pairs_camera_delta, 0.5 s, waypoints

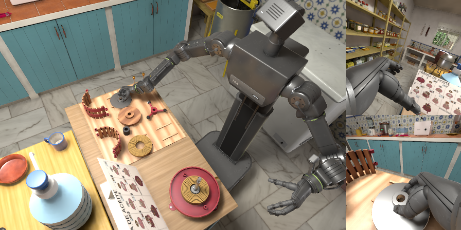R -316 -101 1439, -57 75 34, -61 -66 43, 19, tips 12 17 104, 13 60 105, 6 36 59, -8 34 53, -17 33 47. L 314 254 759, -88 9 47, 28 -69 67, 81, tips 13 10 103, 18 -89 104, 3 -89 105, -11 -90 102, -24 -88 86. Base. Camera 1960, 6 -58 -81

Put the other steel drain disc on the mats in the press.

R: position x=+22 y=-37 z=-87 rotation rx=+0.2 ry=-2.2 rz=-3.1 grip=-14 thumb thumb_x=+6 thumb_y=+39 thumb_z=-17 index index_x=+7 index_y=-40 index_z=-21 middle middle_x=+0 middle_y=+0 middle_z=-5 ring ring_x=+0 ring_y=+0 ring_z=-4 little little_x=+0 little_y=+0 little_z=-4 | L: position x=+0 y=-1 z=+0 | base forward=+0 left=+0 turn_left=+0.0
